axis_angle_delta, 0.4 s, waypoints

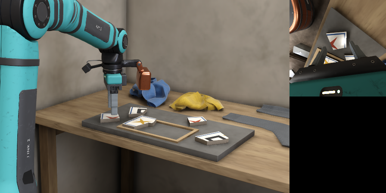R 632 237 64, 1 0 -100, 62 79 0, 72. Camera -461 -848 532, 73 63 -27, 66 -75 2

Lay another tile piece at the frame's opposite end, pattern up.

position: 0.1 0.4 -2.4; rotation: 0.12 0.14 -0.98 2.4
